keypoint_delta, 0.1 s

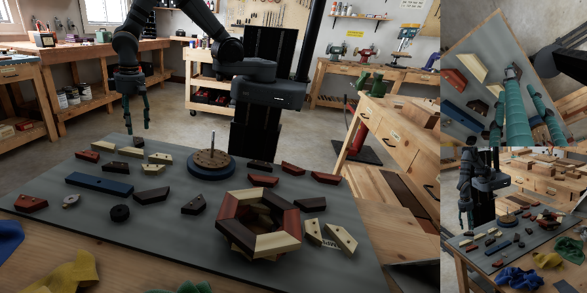R -296 370 813, 0 100 0, 9 0 100, 68. Base. Camera 459, 4 47 88, 100 -8 0

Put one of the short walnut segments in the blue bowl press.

R501519499499500500499500500
